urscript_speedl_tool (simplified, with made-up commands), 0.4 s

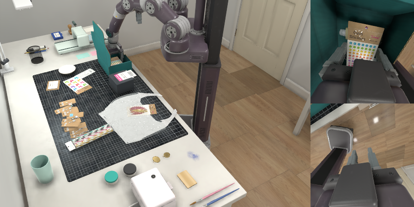R -115 795 1857, 1 100 0, -26 1 96, 34. L -274 970 1612, -5 99 9, 89 0 46, 89. Base. Camera 1011, 0 64 77, 100 0 0

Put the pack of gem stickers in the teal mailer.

right: speedl(in_tool([0.000, 0.000, 0.000, 0.00, 0.00, 0.00]), a=5)
right: rq_move(163)
left: speedl(in_tool([0.002, 0.003, -0.008, 0.00, 0.00, 0.00]), a=5)
left: rq_move(0)
set_base([0.000, 0.000, 0.000])
